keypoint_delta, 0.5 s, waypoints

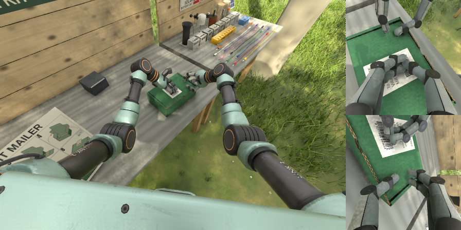R 84 554 596, -59 67 46, -28 -70 66, 17, tips 0 -18 145, 12 16 146, -12 17 147. L 8 561 547, 63 76 18, 25 3 -97, 0, tips 0 6 143, 12 -2 145, -12 -1 141. Base. Head 7 56. Camera 660, 0 83 56, 100 0 0

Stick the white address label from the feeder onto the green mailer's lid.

R500505500501508491496495504t500491503i500501500m500499500 L521514479500500495500501495t500501501i500499500m500495505 B500500500 E499500
